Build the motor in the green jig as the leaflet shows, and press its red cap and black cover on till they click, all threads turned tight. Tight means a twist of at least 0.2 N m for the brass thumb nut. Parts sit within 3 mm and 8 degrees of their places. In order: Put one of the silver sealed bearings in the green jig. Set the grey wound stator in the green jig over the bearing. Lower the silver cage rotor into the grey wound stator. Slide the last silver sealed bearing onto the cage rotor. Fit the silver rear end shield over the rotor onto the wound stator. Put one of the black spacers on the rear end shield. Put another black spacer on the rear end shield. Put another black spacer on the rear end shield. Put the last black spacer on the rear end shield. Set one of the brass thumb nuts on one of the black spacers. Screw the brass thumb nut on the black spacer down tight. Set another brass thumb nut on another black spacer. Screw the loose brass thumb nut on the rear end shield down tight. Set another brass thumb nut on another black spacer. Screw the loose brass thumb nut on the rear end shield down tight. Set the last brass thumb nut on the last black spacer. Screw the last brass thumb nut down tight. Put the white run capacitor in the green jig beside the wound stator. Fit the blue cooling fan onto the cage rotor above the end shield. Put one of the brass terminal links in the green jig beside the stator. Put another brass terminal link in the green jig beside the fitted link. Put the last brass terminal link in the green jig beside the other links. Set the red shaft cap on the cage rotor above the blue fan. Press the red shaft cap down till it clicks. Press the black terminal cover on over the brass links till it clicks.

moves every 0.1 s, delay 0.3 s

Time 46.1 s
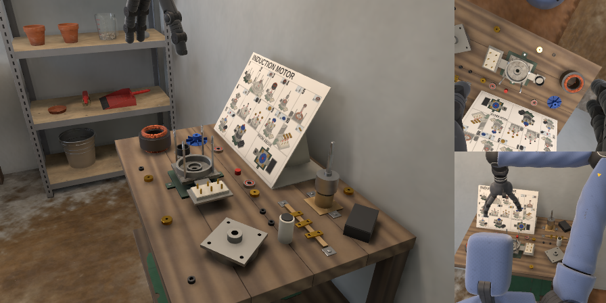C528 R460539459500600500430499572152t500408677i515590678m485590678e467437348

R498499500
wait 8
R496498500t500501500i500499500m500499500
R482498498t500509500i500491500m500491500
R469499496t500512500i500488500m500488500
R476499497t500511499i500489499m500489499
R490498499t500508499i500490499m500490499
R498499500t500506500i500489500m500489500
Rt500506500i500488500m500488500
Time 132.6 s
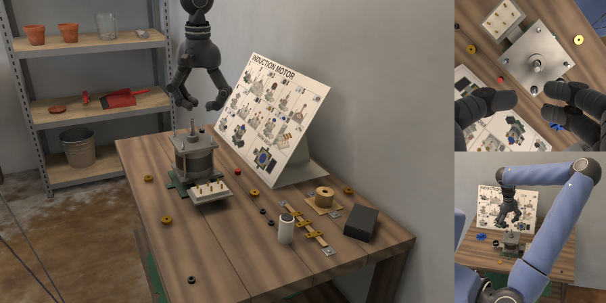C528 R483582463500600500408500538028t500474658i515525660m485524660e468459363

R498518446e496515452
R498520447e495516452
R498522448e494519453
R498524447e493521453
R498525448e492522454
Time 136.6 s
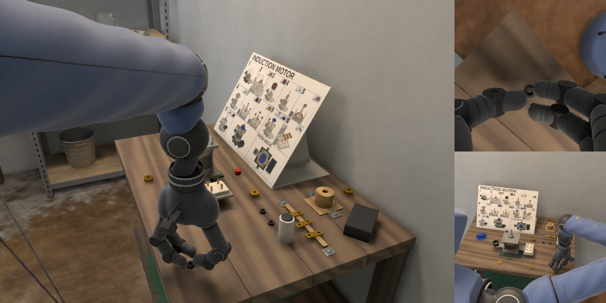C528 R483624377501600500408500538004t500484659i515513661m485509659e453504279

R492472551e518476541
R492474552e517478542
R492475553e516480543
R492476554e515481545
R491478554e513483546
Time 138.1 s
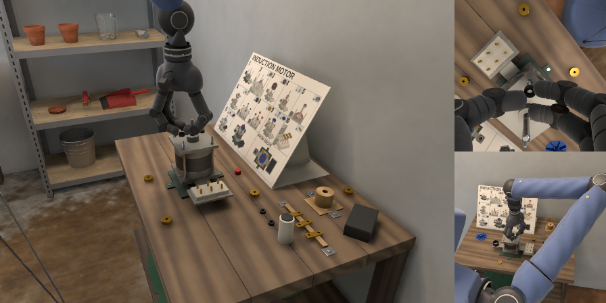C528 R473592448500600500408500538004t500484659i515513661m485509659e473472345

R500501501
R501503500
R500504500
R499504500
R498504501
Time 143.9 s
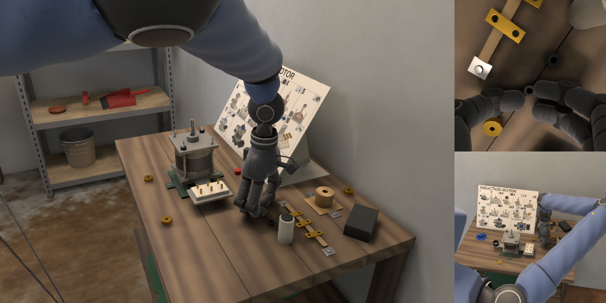C528 R520632425500600500439500421007t500483659i515512660m485512660e482501334

Rt500503498i500497498m500500499
Rm500501499
R499497501i500496499m500499500
R499491501
R498482501t500503498
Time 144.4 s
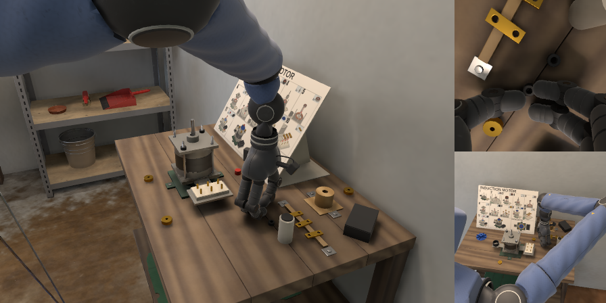C528 R521633425500600500439500421004t500483659i515512660m485509659e482501334

R494468503500499500500i500495498
R490456507e492476499
R483450512500498500500e491472503
R477448517500497500500e491473505
R471451521500496501500e492475508
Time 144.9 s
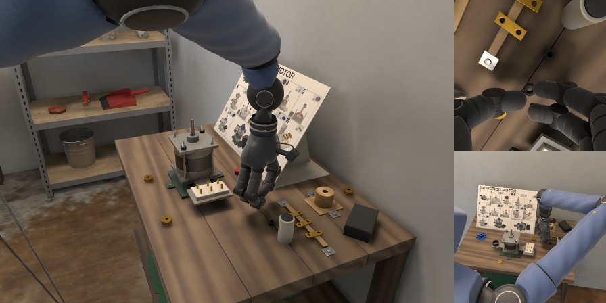C528 R519622426500600500439500420004t500484658i515513661m485508659e481497333

R467455524499496501500e493476511
R463459527499495501500e494477514
R460464528500495501500e494479516
R457469530500495501500
R456473532500494501500e494480522
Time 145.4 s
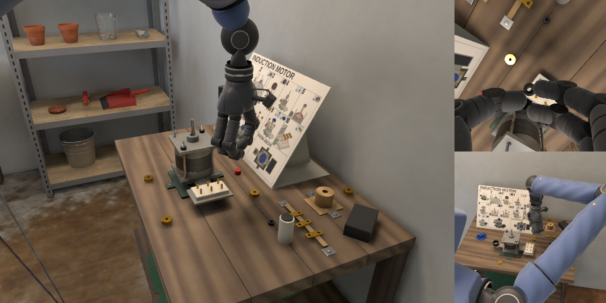C528 R505596436501600500445500417004t500484658i515513661m485508659e475481336

R454479533500494501500e489470528
R452485534500494501500e490473531
R454494533500494501500e498488529
R459506529500495501500e504500527
R470517522500496501500t500503499i500494497
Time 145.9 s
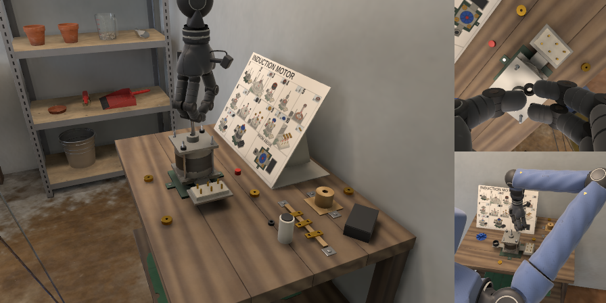C528 R481582453500600500454500411004t500484658i515513661m485508659e470466348

R480523514501497501500
R488521507
R495514503
R497506501500500500500
hold
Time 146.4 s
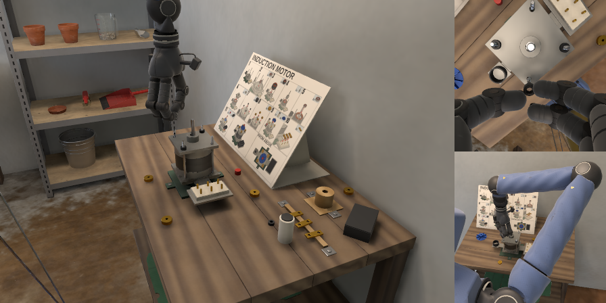C528 R464589465500600500461500408004t500484659i515512661m485508659e471464363

hold
hold
hold
R500501500
R500503500
R500504501500500499500
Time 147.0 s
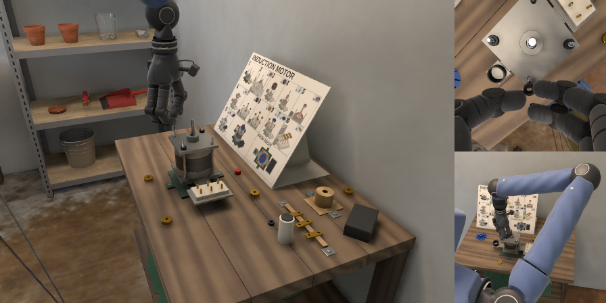C528 R463592465500600500461500408004t500484659i515512661m485508659e473467364

R499504501
R498504500
R498504500
R499504501
R499504501
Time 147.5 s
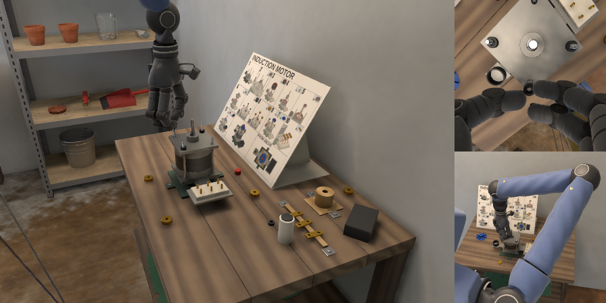C528 R464594465500600500461500408004t500484659i515512661m485508659e474468364

R499504501
R498504500
R498504500
R499504501
R499504501e501502501
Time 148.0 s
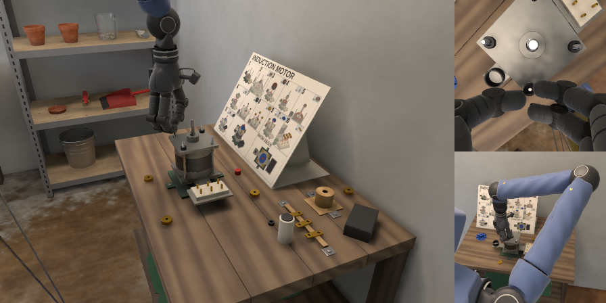C528 R464597465500600500461500408004t500484659i515512661m485508659e475470365

R499504501
R498503501
R498503501
hold
hold
